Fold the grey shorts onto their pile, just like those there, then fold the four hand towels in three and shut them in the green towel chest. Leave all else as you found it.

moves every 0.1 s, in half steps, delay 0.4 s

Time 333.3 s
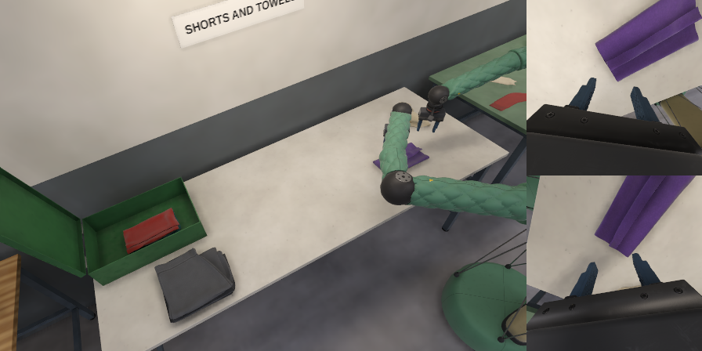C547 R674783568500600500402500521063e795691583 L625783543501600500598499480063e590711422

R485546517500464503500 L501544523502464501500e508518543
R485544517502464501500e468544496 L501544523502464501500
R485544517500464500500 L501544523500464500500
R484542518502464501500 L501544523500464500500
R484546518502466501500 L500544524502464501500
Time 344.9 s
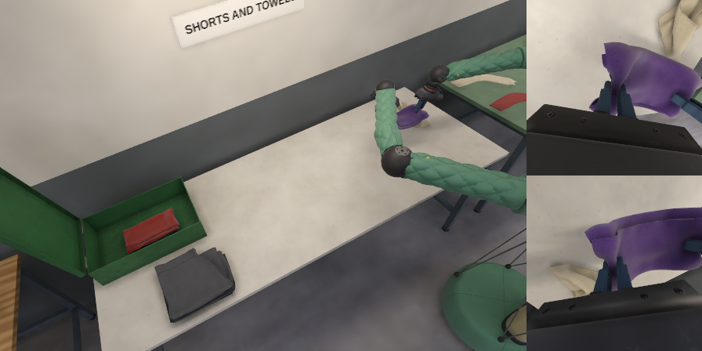C547 R669770597473596492411472463010e810701589 L630770584527596508589472537012e599711454

hold
hold
B500501500
L502496497 B501503500
B502506501
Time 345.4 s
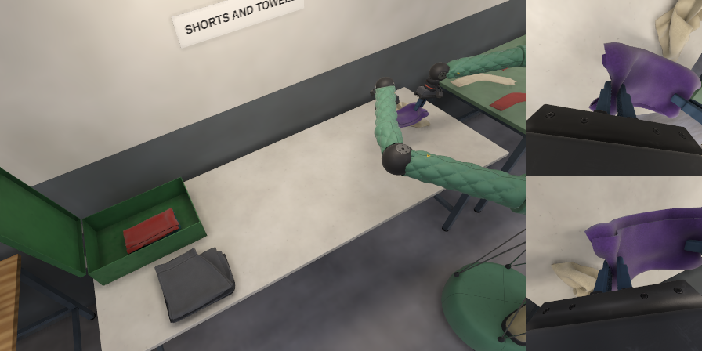C547 R669769597473596492411472464010e810700589 L630769585527596508589472536012e599711454

B502509501
B503512501
B504514501
B504516501
B504519502
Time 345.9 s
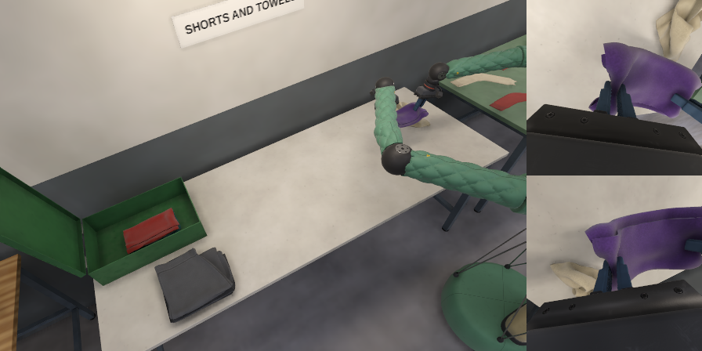C547 R667769597473596492411472464010e807700588 L628769585527596508589472537012e597711453

B505522502
B506524502
B507527502
B507529503
B507531503
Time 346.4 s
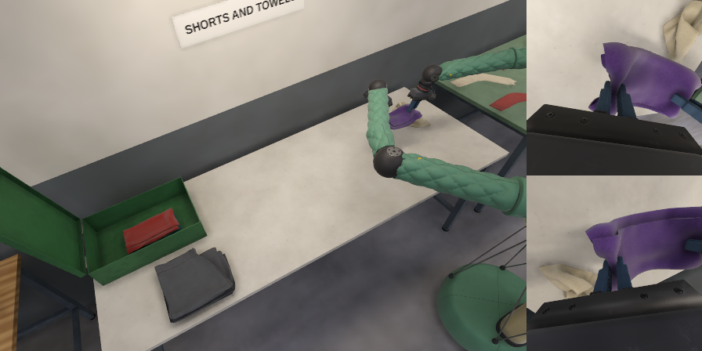C547 R657769594473596492411472463010e797700586 L618769582527596508589472537012e587711450

B508534503
B509536503
B509537504
B510540504
B510542504
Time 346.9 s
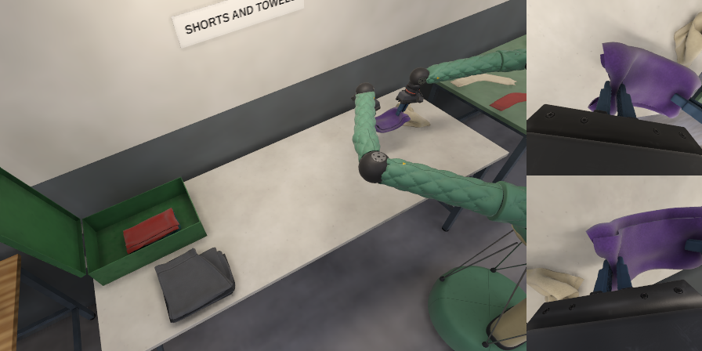C547 R640769589473596492412472463010e779700582 L601769576527596508588472538012e571711444

B510543504
B511545504
B512547504
B512549504
B512550505
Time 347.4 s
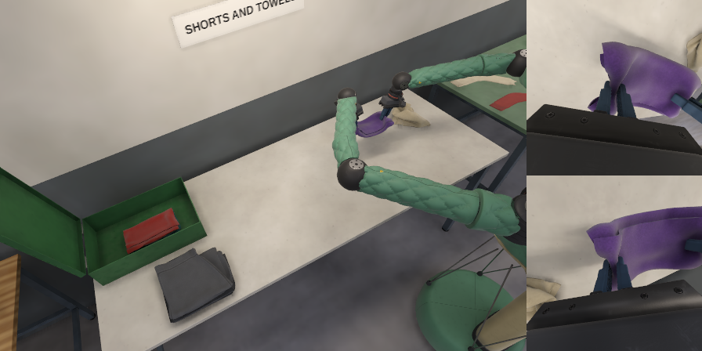C547 R616769582473596491412472462010e755700577 L577769569527596509588472539012e548711436

B513552505
B513554505
B513555505
B514556505
B514556505
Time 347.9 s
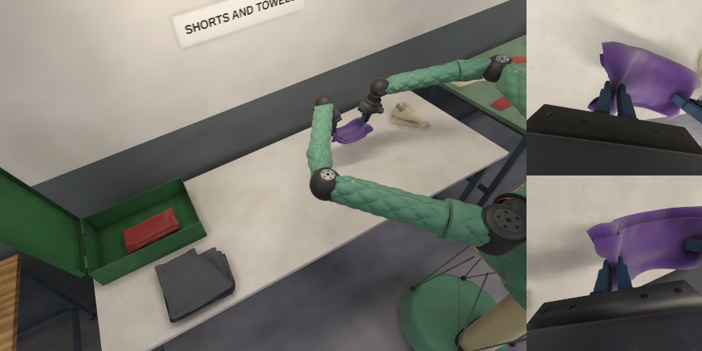C547 R591769574473596491413472460010e732700572 L552769560527596509587472540012e527711428

B514559505
B514559505
B514558505
B515560506
B515561506
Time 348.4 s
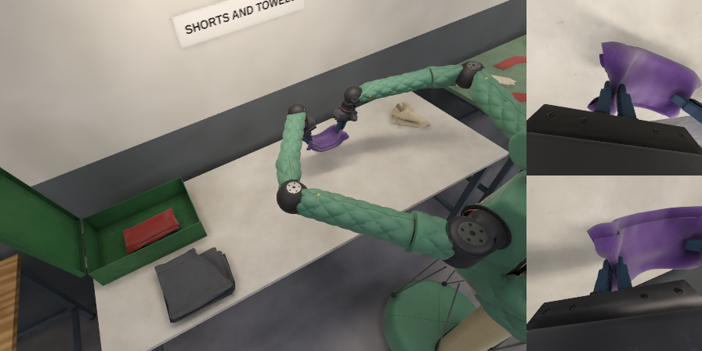C547 R554769562473596490413472459010e692700561 L516769547526596510586472542012e490711413

R501498498500498500500 B515561505
B514561505
B515562506
B515562506
R501496498 B514560505
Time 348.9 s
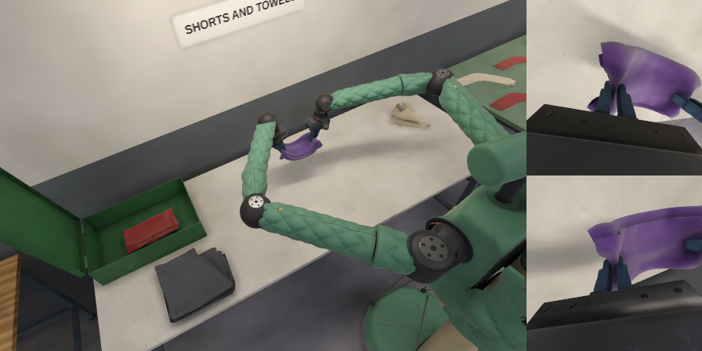C547 R519769549474596490414472457010e656700552 L480769534527596510586472543012e458711400

B515561505
B515560506
B515561506
B514559505
B514559505
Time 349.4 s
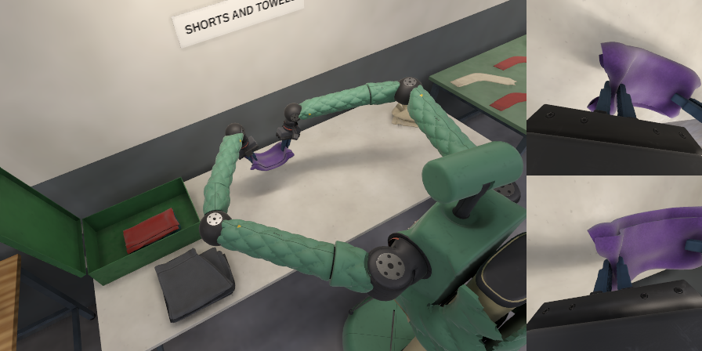C547 R483769536474596489415472455010e621700541 L445769520526596511585472545012e425711385

B514560505
B514557505
B514556505
L504496501500498500500 B513555505
B513555505
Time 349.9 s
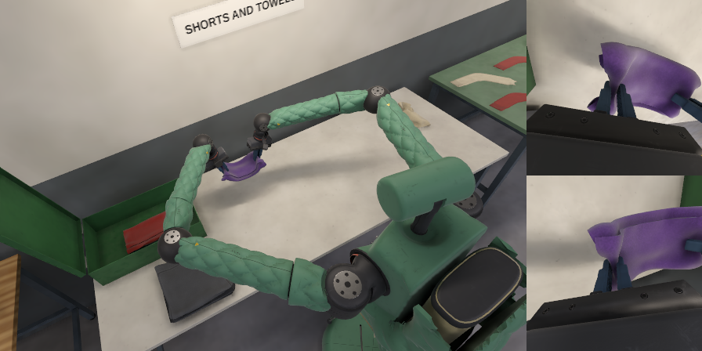C547 R451769523474596489416472454010e592700532 L414769506526596511584472546012e399711373

B513553505
B513551505
B512551505
B512549504
B512547504
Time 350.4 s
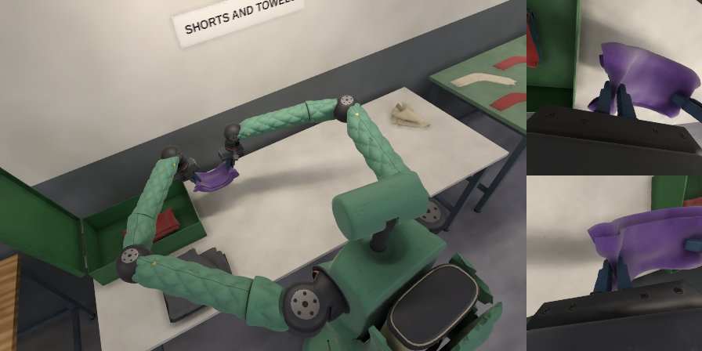C547 R416769508475596488417472452010e553700519 L378769490526596512583472548012e364711355

R504496501500498503500 B511546504
B510543504
B510542504
B510541504
B509537503
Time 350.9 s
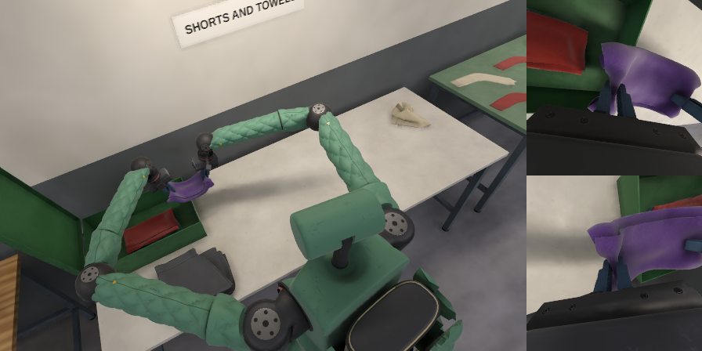C547 R387769495475596488418472450010e525701509 L350769477526596512582472550012e339711342

B509536503
B508534503
B508532503
B507529503
B507527502
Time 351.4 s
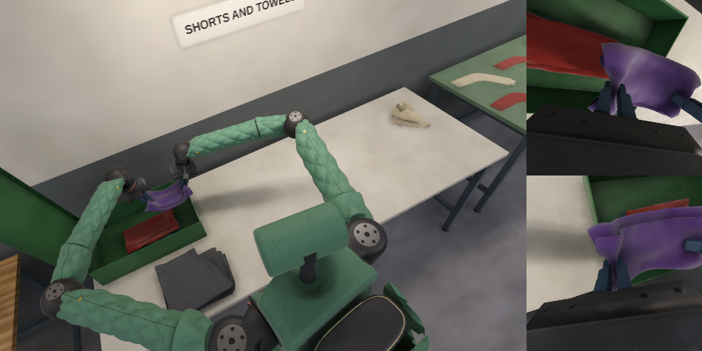C547 R364769485474596488419472449010e503701500 L327769466526596513581472551012e319711331

B506524502
B505522502
B505520502
B504517501
B503514501
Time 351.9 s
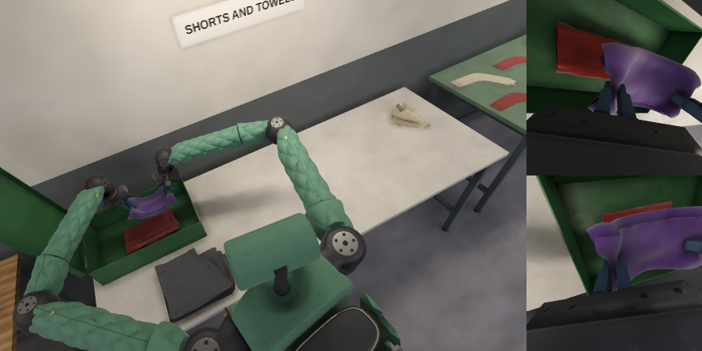C547 R349769477474596487419472448010e489701495 L312769458525596513581472552012e306711324

B503511501
B503509501
B502507501
B501504500
hold
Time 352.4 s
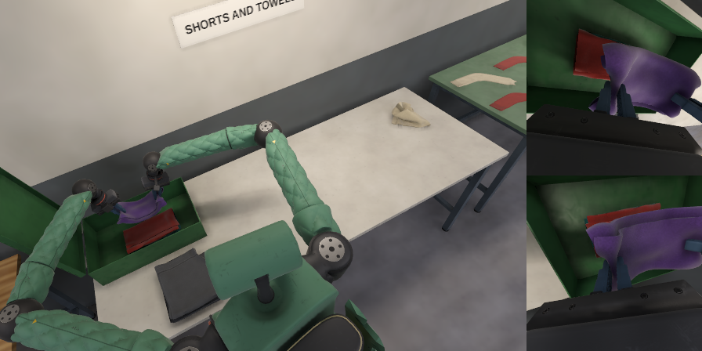C547 R338769472475596487420472448010e479701491 L302769453525596513581472552012e297711319

hold
hold
hold
hold
R502508497 L502508497
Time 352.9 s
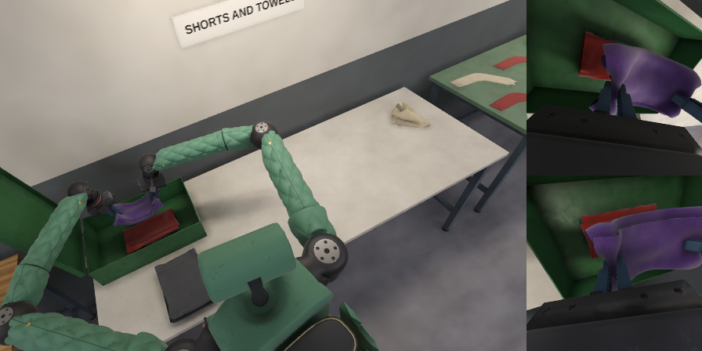C547 R335769471475596487420472448010e475701489 L298769451525596513580472552012e294711317

R502520497501498498500 L502520497498498503500
R502542497504500495500 L502542497498500506500
R502560494503500492500 L504560495497500508500
R500570493504500491500 L501572491496498509500
R500570493506500492500 L500570493496498509500
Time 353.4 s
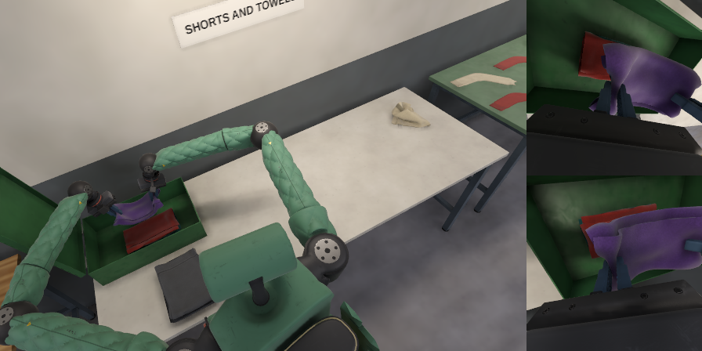C547 R335771470475596487420472448010e475702489 L299771451525596513581472552012e294712317

R501568491506500492500e456534485 L500568493496500509500
R503566492504500491500e459536485 L503564492496500509500
R502548494e465532487 L504546495497500508500
R502530497502500497500e473530490 L502530497
R503512500502500497500e477522491 L502514497498500503500
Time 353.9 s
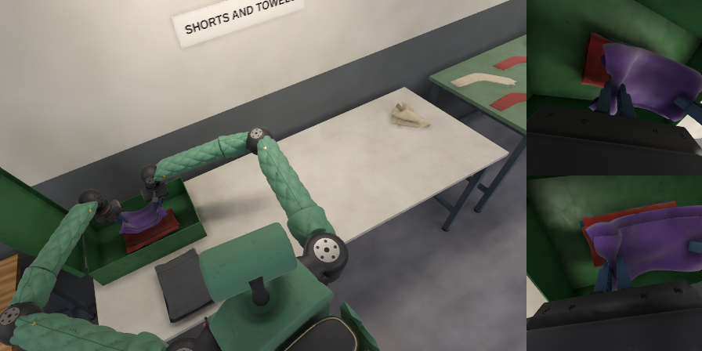C547 R334789469482598491418480447009e468708487 L298789450518598510582480553012e294718318

R502506497502500497500 L504506498498500506500
R501510498504500495500 L504510501497500508500
R501514498505500494500 L504514501497500508500
R501518498504500491500 L503516500496500509500
R503518500504500491500 L503516500496498509500
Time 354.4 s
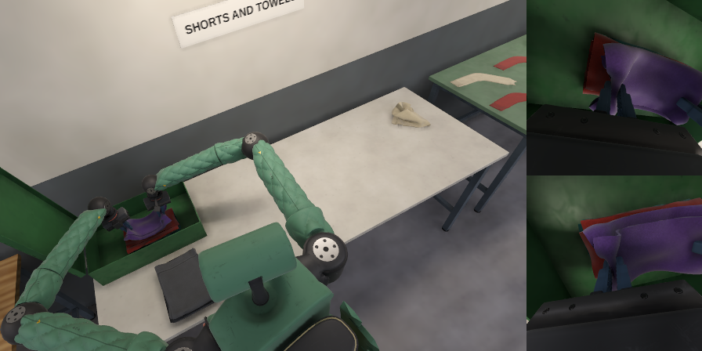C547 R334799468486599493417484447009e465711486 L298799449514599507583484553012e294720319

R503512500 L503510500495498506500
R504506501502500497540 L501506498498500503540
R514500505501500498540 L493500493499500502540
R522498511500500500540 L482498487499500502540e502506511
R527498514500500500540 L479498485499500502540e501506508
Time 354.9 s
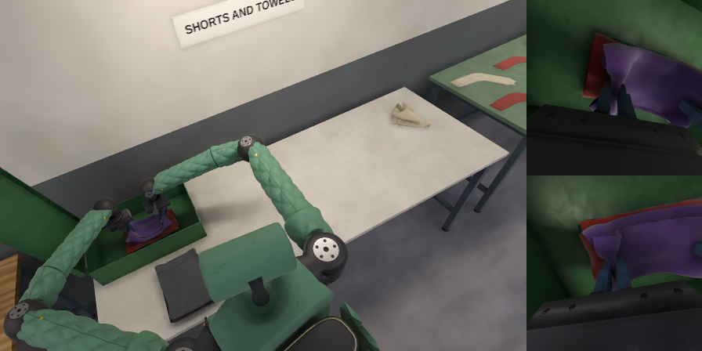C547 R334804468492600496416491447009e460712484 L298804449508600505584491553012e294721322

R525498513500500500540 L482498487500500500532e501510506
R522500511 L485500487500500500500
R514498508 L490496490
R511498505 L493498493
R509496504 L496496495
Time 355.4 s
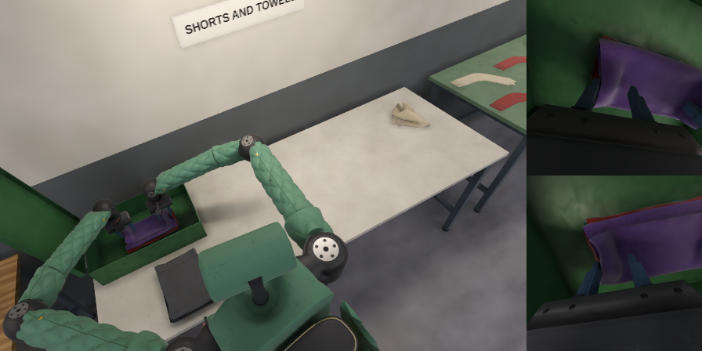C547 R337805470494600496416493447049e462712485 L295805447506600503584493553058e294720321

R507486500501500498500 L500486497
R506474499 L503472500500500503500
R503452500501500498500 L504452501499500504500
R503434500502500497500 L503434500496500505500
R503424500504500495500e482468487 L503424500496500505500
